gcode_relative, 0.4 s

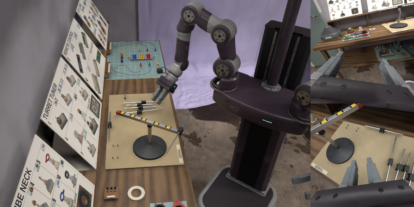R 242 -456 152, 70 -16 -70, -24 -97 -2, 26. L 314 293 114, 67 -71 -22, -73 -59 -35, 94. Base. Camera 1255 293 1075, -64 -48 -60, -60 80 1

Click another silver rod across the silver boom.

T1 G91 G1 X-26.6 Y-70.5 Z-52.5 A-0.2 B0.5 C-21.9 S25.7
T2 G91 G1 X-0.3 Y-0.3 Z0.2
